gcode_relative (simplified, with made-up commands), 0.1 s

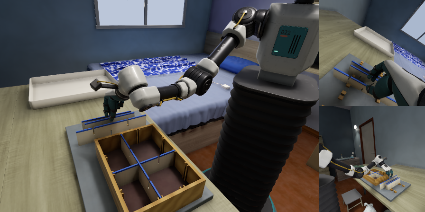R 540 -477 121, 11 -13 -98, -44 -89 7, 15, tips 15 32 125, 24 62 126, 7 62 125, -10 41 66, -21 39 59. Base. Camera 951 7 512, -74 -47 -48, -56 82 5

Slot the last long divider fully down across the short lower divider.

G91 G1 X0.6 Y0.2 Z-4.1 A0.0 B0.0 C0.0 S15.5
